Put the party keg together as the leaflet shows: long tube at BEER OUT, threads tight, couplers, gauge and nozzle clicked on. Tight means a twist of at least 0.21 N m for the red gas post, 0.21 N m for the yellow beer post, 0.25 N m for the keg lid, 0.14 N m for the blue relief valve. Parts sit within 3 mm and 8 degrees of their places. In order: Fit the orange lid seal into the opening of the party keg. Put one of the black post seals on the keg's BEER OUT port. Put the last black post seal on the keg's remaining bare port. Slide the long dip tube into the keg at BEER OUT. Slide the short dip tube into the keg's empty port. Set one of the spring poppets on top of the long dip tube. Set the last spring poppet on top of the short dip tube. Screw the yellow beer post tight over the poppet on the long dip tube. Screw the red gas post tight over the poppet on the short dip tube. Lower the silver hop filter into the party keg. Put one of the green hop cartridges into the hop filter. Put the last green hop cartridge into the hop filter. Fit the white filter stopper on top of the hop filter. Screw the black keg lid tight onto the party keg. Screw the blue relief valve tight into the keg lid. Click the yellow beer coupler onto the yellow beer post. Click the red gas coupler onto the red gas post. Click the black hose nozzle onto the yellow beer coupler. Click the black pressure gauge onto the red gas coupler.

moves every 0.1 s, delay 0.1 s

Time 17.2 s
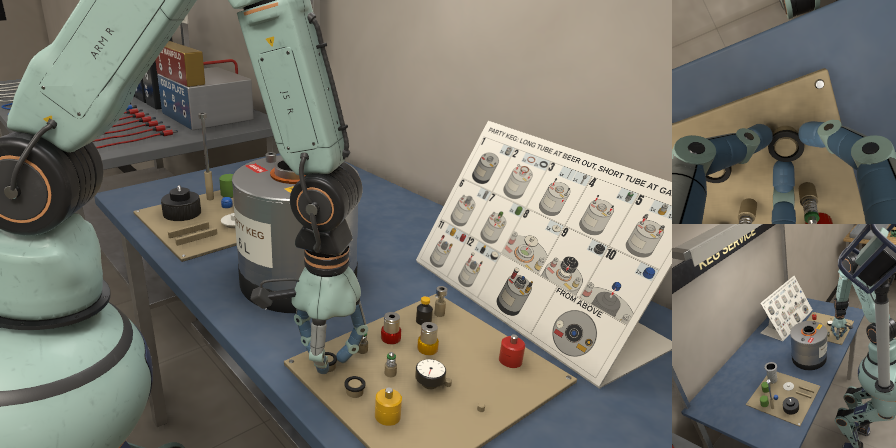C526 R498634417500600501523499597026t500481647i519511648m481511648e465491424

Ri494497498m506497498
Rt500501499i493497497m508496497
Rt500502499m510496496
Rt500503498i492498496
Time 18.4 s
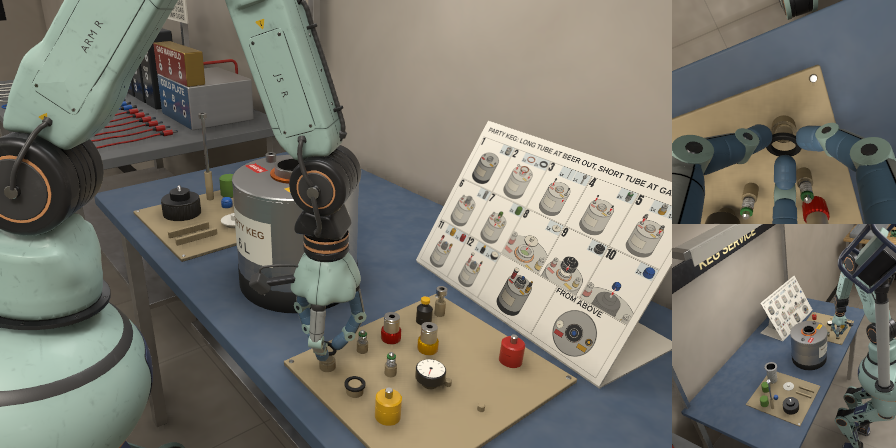C526 R498627418501600501523499597021t500481646i516510646m486509646e460488424

R500454511500497500500i502497502m491502503
R499453516500495500500t500503501i501497501m497501501
R500454520500493500500t500503499i499497499m502500499
R500457525500491501500t500503497i497498497m504499498
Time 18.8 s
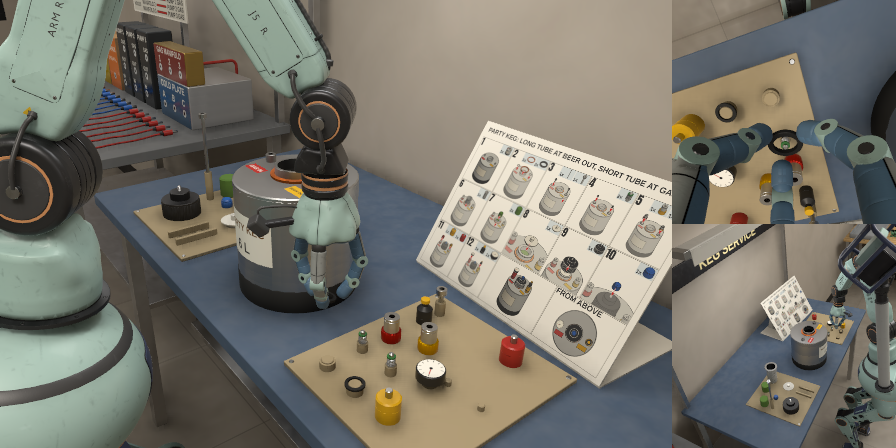C526 R497607423501600501518499598026t500481648i519508648m479510648e443478426

R500459530500490501500t500499499i498502499
R500463533500490502500
R499466536499490503500m501500500
R499469540498490505500t500499500i500501500
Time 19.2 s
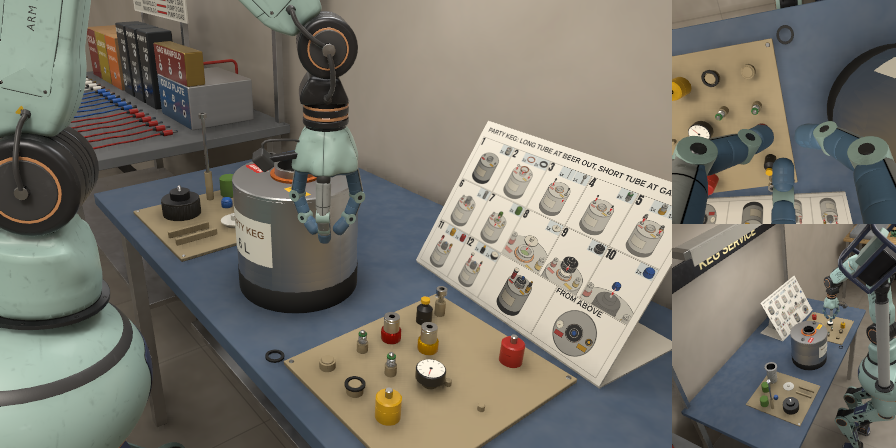C526 R497589436500600500503500600022t500482647i516509647m483509647e429474426

R500472543497491506500
R500479545496493507500
R500486546496495507500
R500497537498497505500
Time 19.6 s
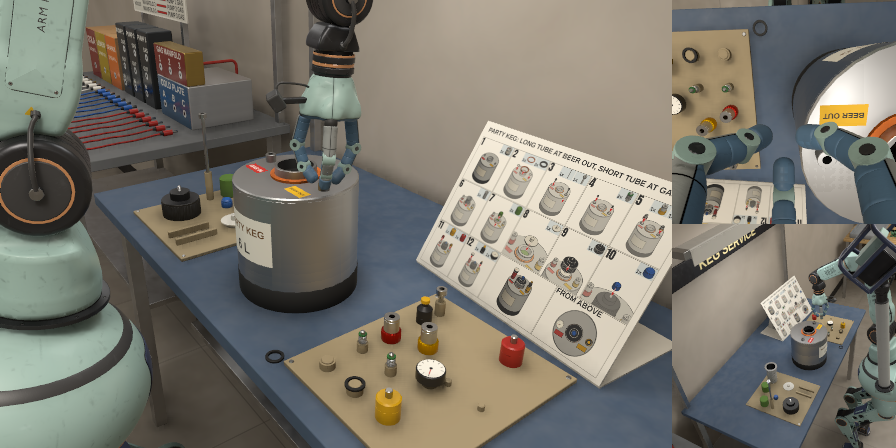C526 R496577455492599493491506599022t500481647i516510647m483510647e429475428

R499506527500499503500
R499512514
R500513504501500501500
R500508500
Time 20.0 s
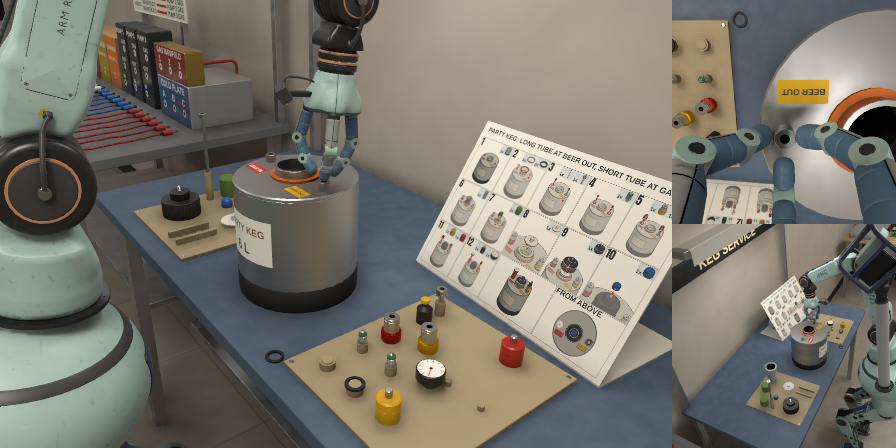C526 R495580465488599491489507599022t500481647i516510647m483510647e435477433

R500503500
hold
hold
R503500502496500503500
R504500503493499506500
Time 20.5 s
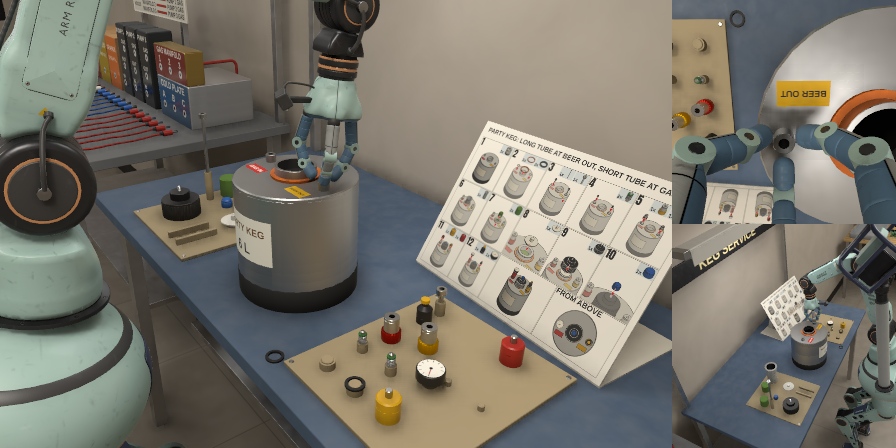C526 R495582465488599492489507599022t500481647i516510647m483510647e436478433

R503501503495499505500
R501502501498500502500
R500502499
R500502499
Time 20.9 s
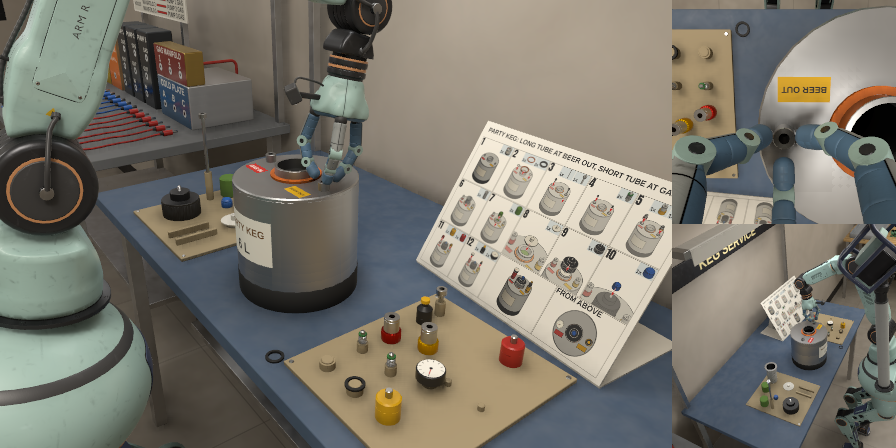C526 R496582466482597485487513598022t500481647i516510647m483510647e441480437

R499501499
R498500499
hold
R499501500
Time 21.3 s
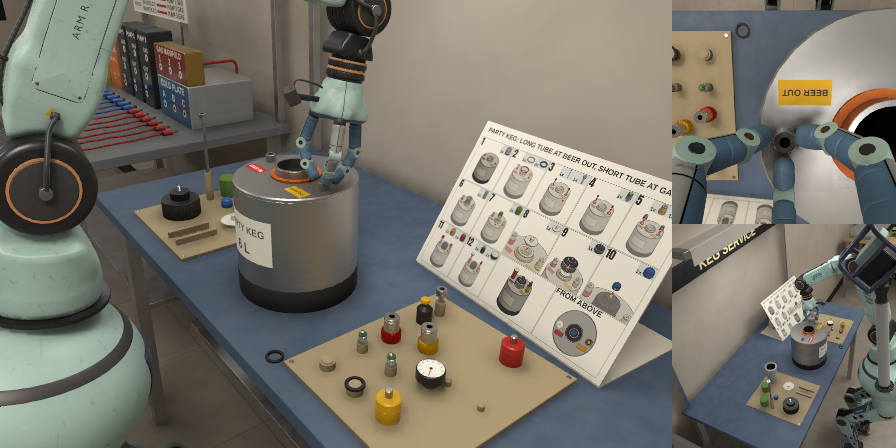C526 R496582465482597485488513598022t500481647i516510647m483510647e441480437

R500502500
R500501500501500499500
R500501499502500497500
R499501499503500496500
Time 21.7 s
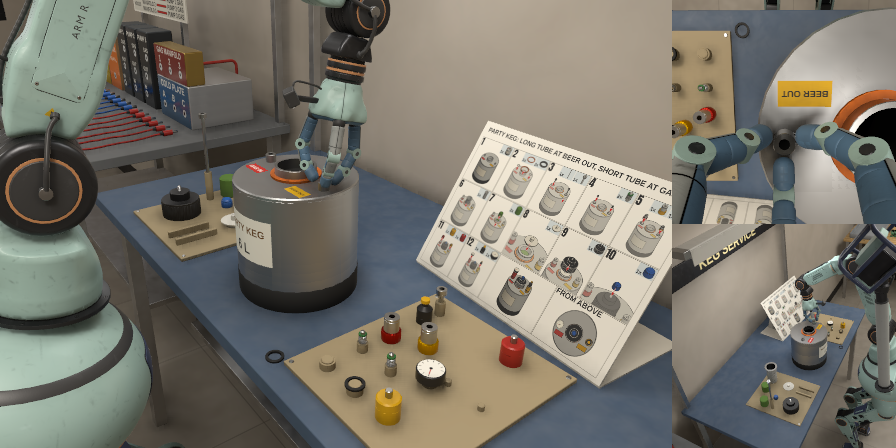C526 R496583465482597485488513598022t500481647i516510647m483510647e441480436

R500501500502500497500
hold
R500500500
hold
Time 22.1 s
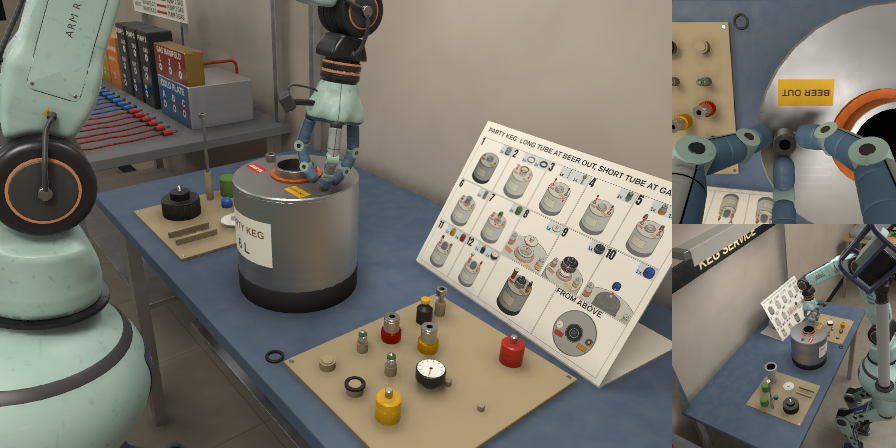C526 R496583465487598488488510599022t500481647i516510647m483510647e439479435

hold
hold
Rt500489500i510505500m491505500
hold
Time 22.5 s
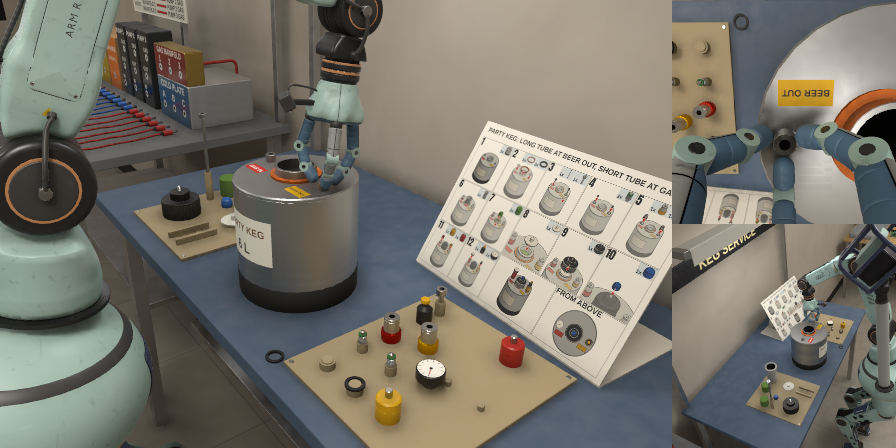C526 R496583465487598488488510599026t500479647i518510647m482510647e439479435

hold
hold
hold
hold
hold
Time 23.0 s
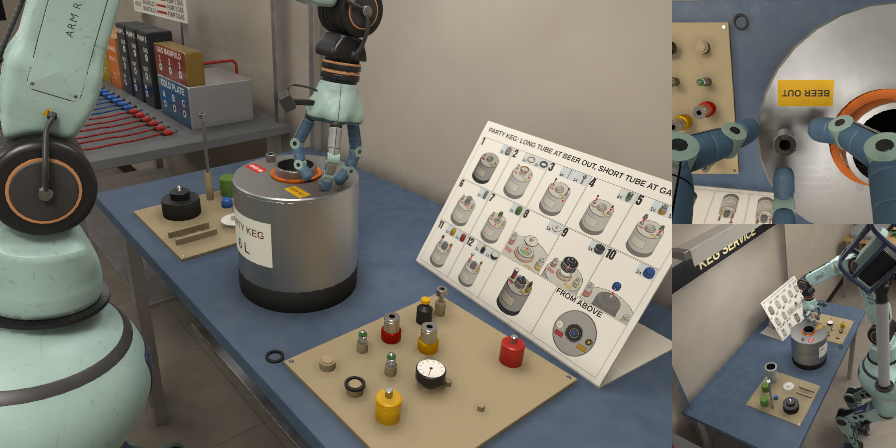C526 R496583465486598488488510599044t500470647i526515647m474515647e439479435

hold
R499493500504500496500
R499486499507500492500
R498483498508500490500
R498485499508500491500
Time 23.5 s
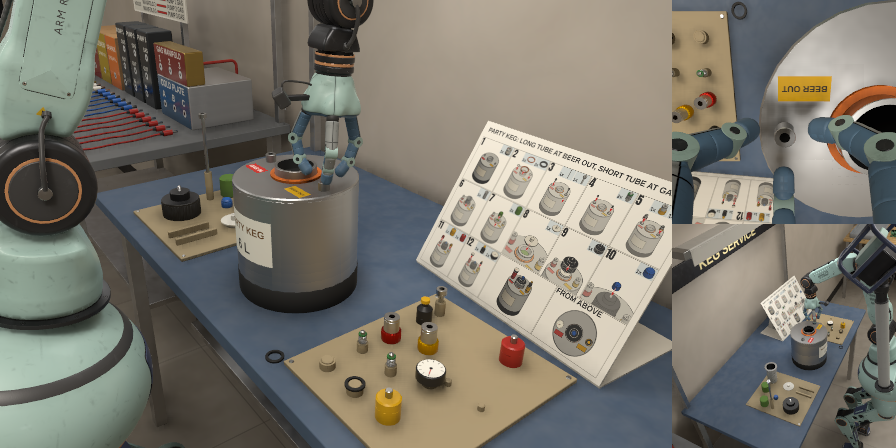C526 R496579465494600495489504599044t500470647i526515647m474515647e434476432

R499491500505500495500
R500497500
hold
hold
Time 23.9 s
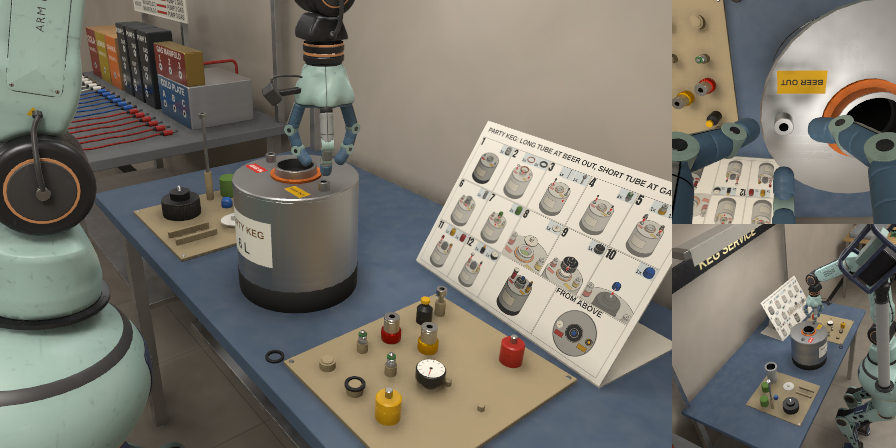C526 R496576465501600501489499599044t500470647i526515647m474515647e427474428

hold
Rt500492502i506504502m493504502
Rt500476504i521512504m479512504
Rt500460502i535521502m464521502
Rt500461499i538522498m463522498
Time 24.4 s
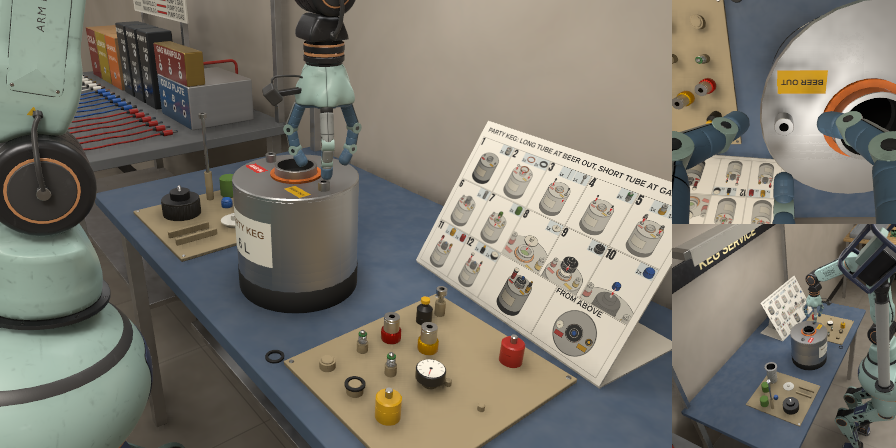C526 R496576465501600501489499599073t500454650i538522650m462522650e427474428

Rt500471496m474515496
Rt500484496i513508496m487508496
hold
Rm498501499
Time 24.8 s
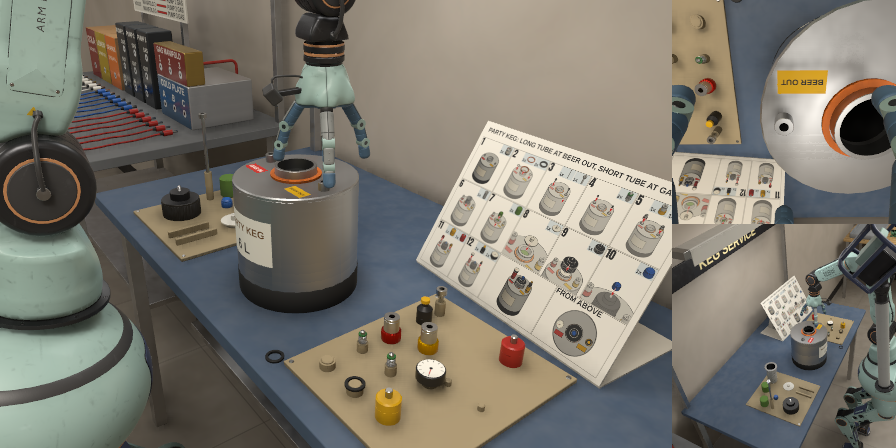C526 R496576465501600501489499599142t500418647i570540647m430540647e427474428

Rt500501500
Rt500507501i495497500m505497500
Rt500514500i490494500m510494500
Rt500512500i490494500m510494500
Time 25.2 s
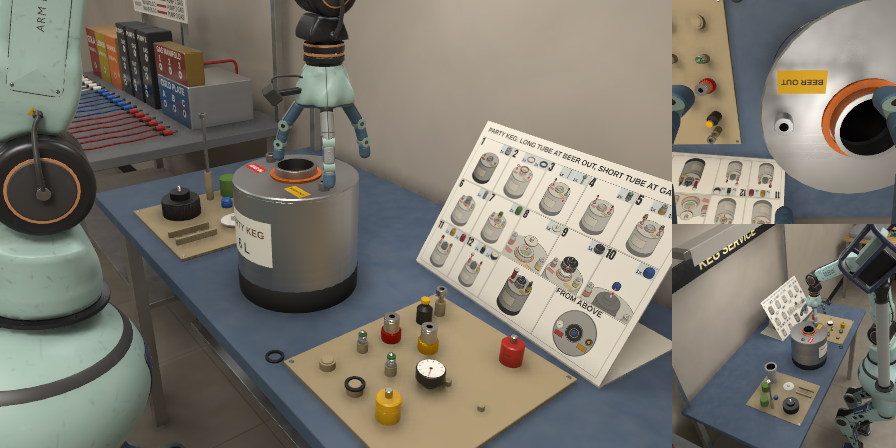C526 R496576465501600501489499599135t500424647i565538647m435538647e427474428

Rt500509499i491495499m509495499
Rt500506500i491495500m509495500
Rt500505500i491494500m509494500
Rt500505500i490494500m510494500
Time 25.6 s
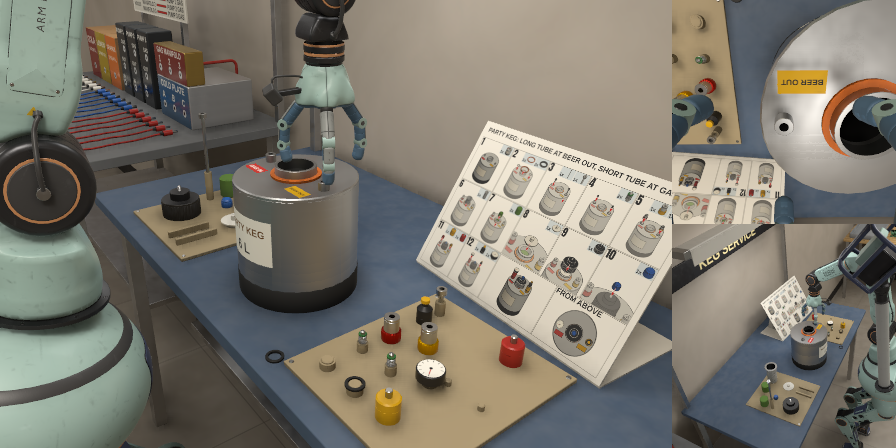C526 R496576465501600501489499599113t500434647i555532647m445532647e427474428

Rt500506500i490494500m510494500
Rt500508500i490494500m510495500
Rt500508500i490494499m510494499
Rt500509500i490494495m510494495
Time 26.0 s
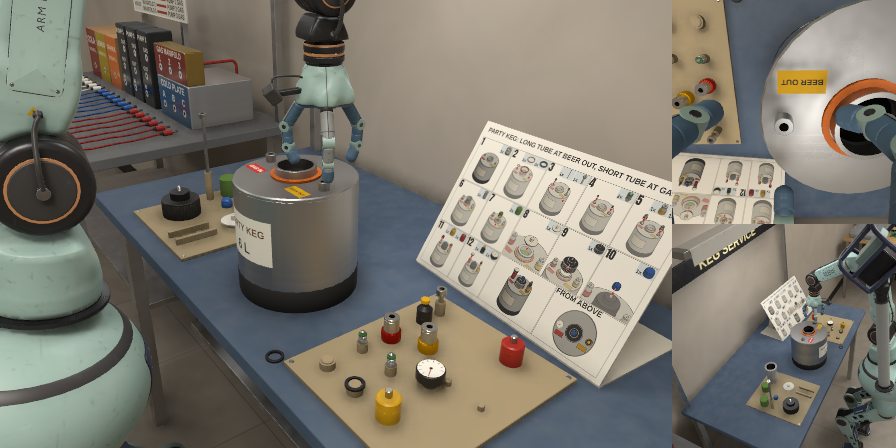C526 R496576465501600501489499599089t500442647i543525647m457525647e427474428

Rt500508500i490494491m510494491
Rt500508500i488493487m512493487
Rt500511495i490494491m510494491
Rt500512492i492496495m508496495
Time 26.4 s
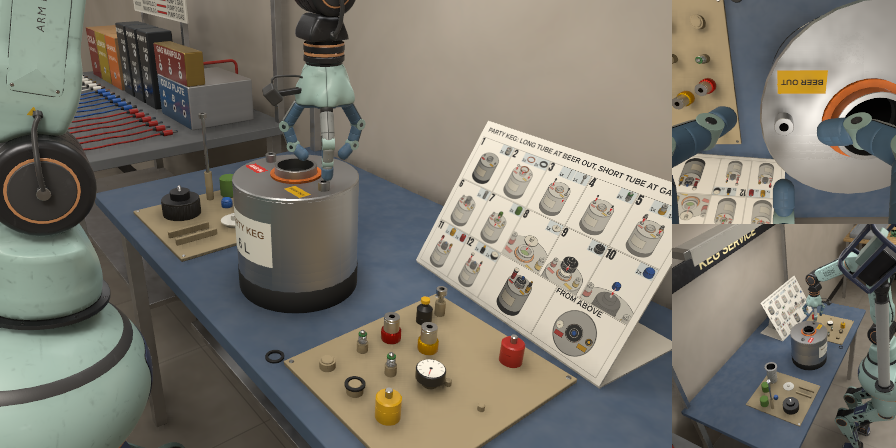C526 R496576465501600501489499599060t500453647i529516636m471517636e427474428

Rt500512489i497499498m503499498
Rt500513490i498499499m503499499
Rt500510494
Rt500503501i497498499m503498499
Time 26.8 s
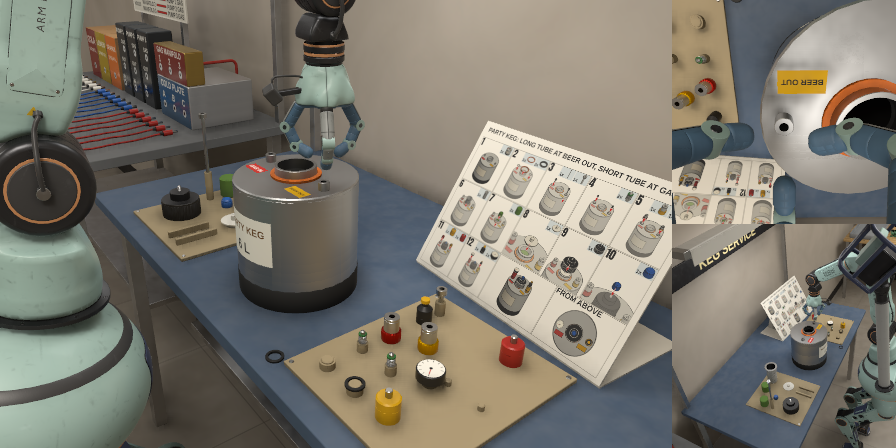C526 R496576465501600501489499599041t500470634i524514633m476514633e427474428

Rt500498503i492495496m508495496
Rt500496501i500499500m500499500
Rt500501497i502501501m498501501
Rt500506496i502501501m498501501
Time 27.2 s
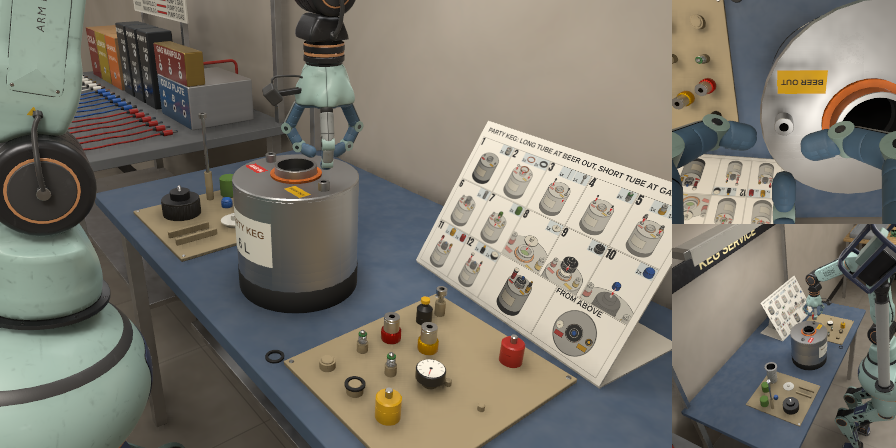C526 R496576465501600501489499599035t500469636i520511631m480511631e427474428

Rt500504498i502501501m498501501
hold
hold
R498498496t500499500i501501500m498501500
R495497490i501501500
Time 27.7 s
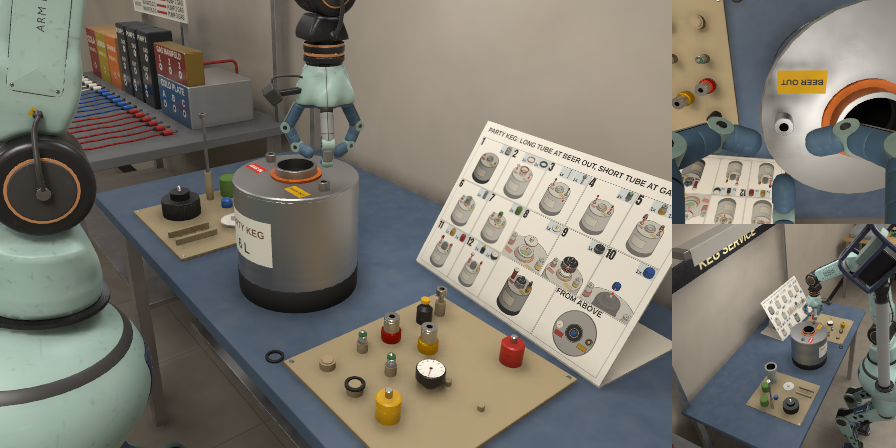C526 R496576465501600501489499599036t500473633i523513632m478513632e427474428

R490502480m499501500
R486511470
R484519464
R483526463
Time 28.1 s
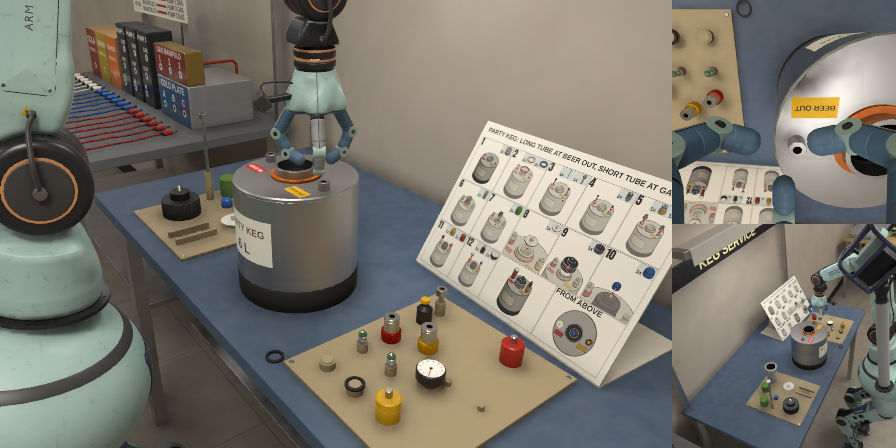C526 R492578456501600501489499599039t500473633i524514633m476514632e422473425

R483532464499501500500
R485534466499502500500
R487536470
R487540473
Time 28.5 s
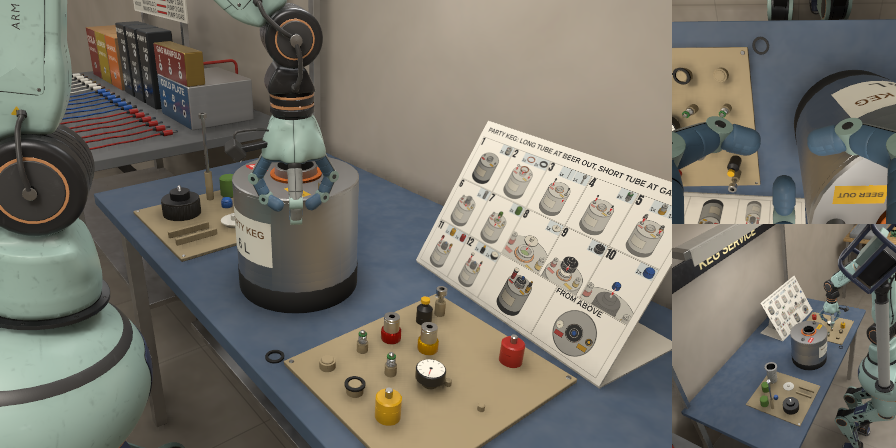C526 R485591441501600501490499600039t500473633i524514633m476514632e420473425

R489543477499501500500
R491544480
R492546484500501499500
R494547488500501499500
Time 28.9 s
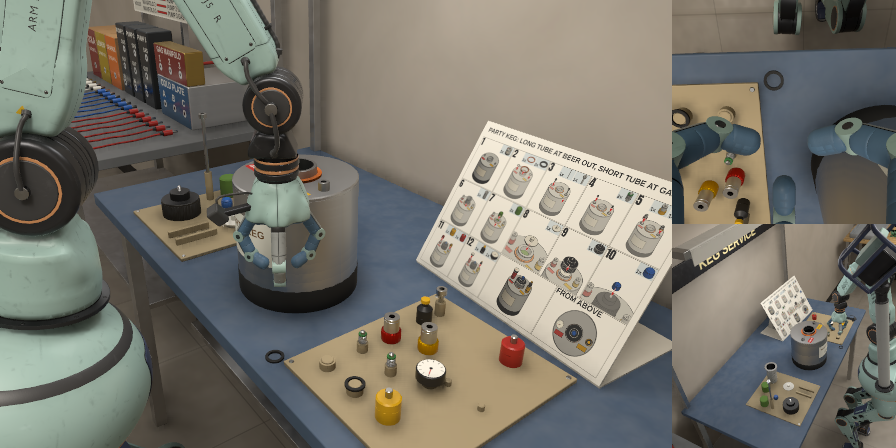C526 R480610430500600501491499600039t500473633i524514633m476514632e432475427

R497544492
R498540495
R498529497
R499517499
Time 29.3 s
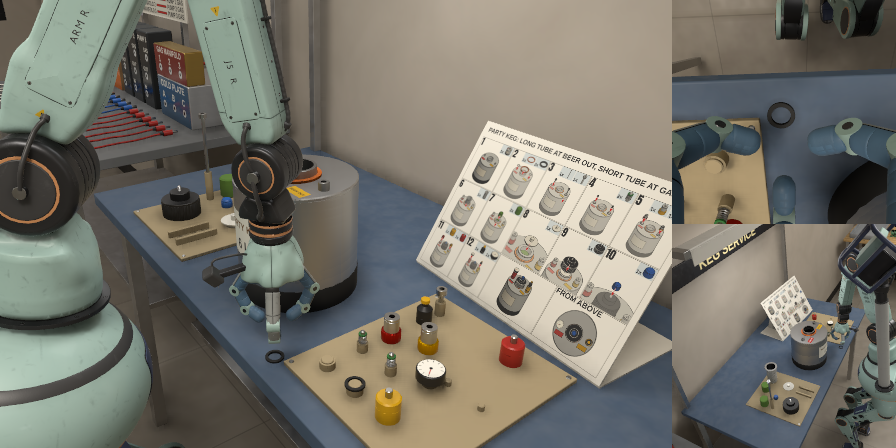C526 R479630426500600501492499600039t500473633i524514633m476514632e453484429

R500507500
R500502500
R500500500500501500500
hold
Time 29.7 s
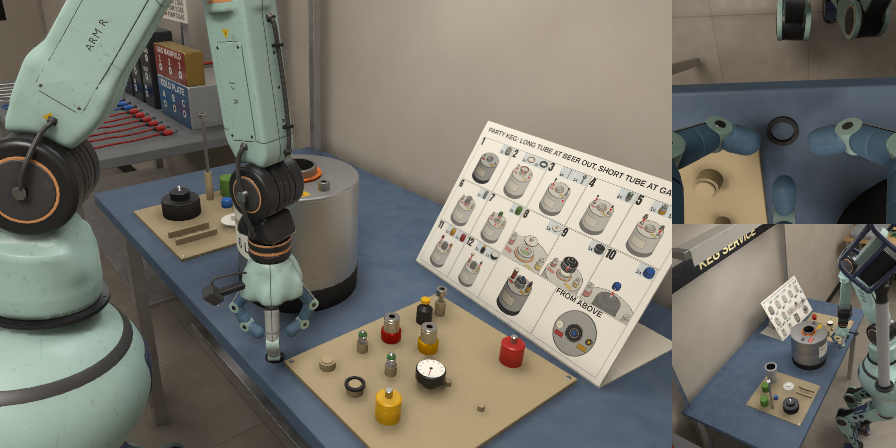C526 R478635426501600501492499600039t500473633i524514633m476514632e459487429

hold
R500504500
R500509500
R500512499
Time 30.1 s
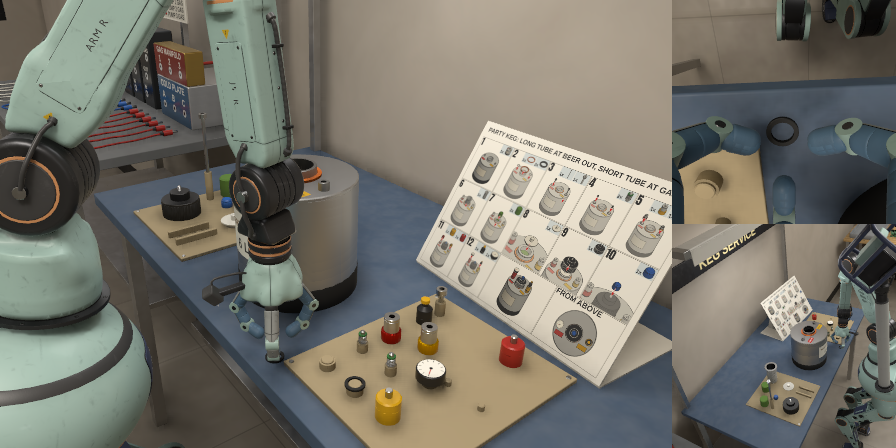C526 R478635426501600501493499600039t500473633i524514633m476514632e460488429

R500512499
R500509499
R499506499
R500505500
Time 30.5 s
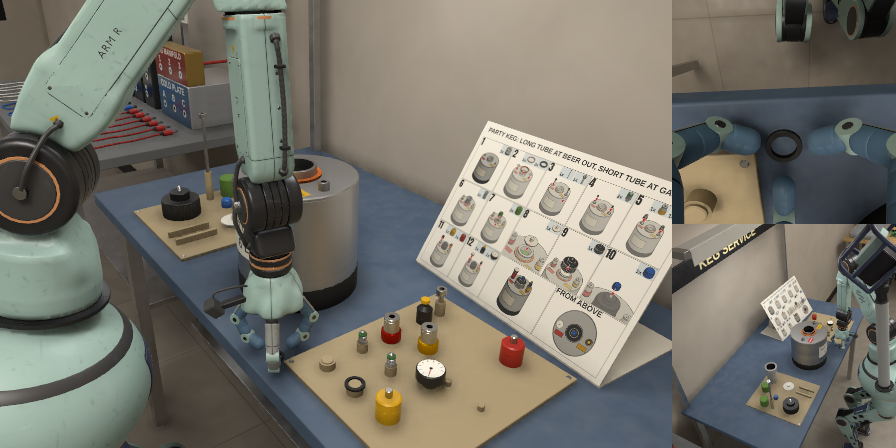C526 R478640425500600501493499600039t500473633i524514633m476514632e465492430

R500504500
R500502500
hold
hold
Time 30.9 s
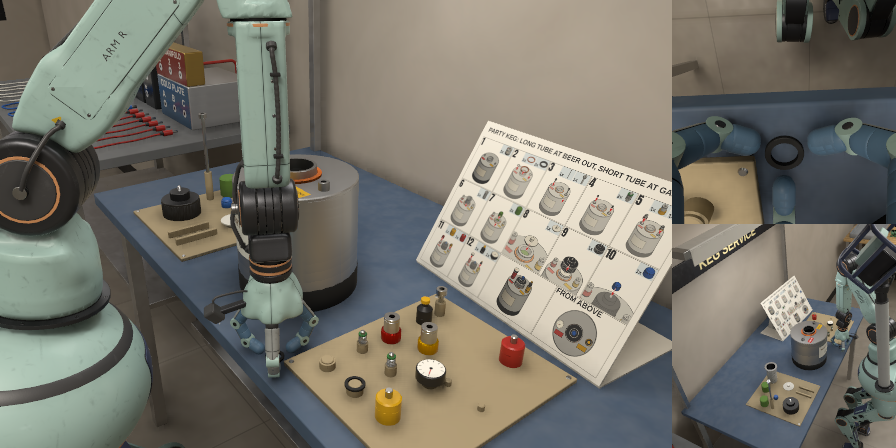C526 R478642425500600501493499600039t500473633i524514633m476514632e467493430

Rt500506500i496498500m504498500
hold
Ri496498500m504497500
Rt500503500i496497500m504497500
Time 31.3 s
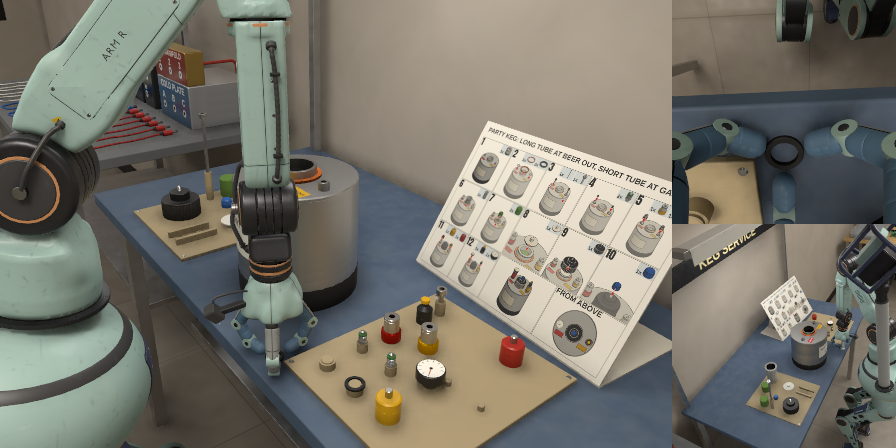C526 R478642425501600501493499600031t500478633i521512633m479512632e467493430

Rt500502500i496497500m504497500
Rt500503500i496497500m504498500
Rt500503500i499500500m504498500
Rt500500499i498499499m502499499
Rt500502498i495497497m505498497
